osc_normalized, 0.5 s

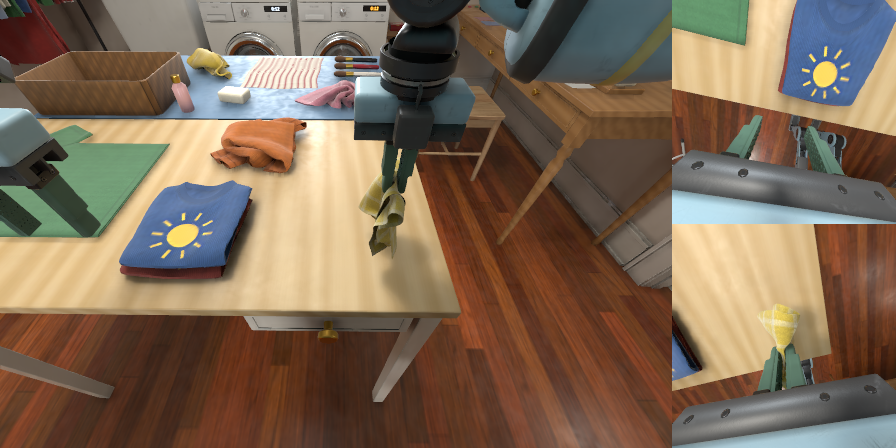R 511 -71 945, 0 -1 -100, -4 -100 1, 7. L 429 318 948, 0 0 -100, 0 -100 0, 60. Base. Camera 232 1 1172, 67 1 -75, 2 -100 0

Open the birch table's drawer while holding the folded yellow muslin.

[0.000, 0.000, 0.003, 0.000, 0.000, 0.000, 0.88, 0.000, 0.000, 0.000, 0.000, 0.000, 0.000, -0.08, -0.006, -0.001, 0.000]
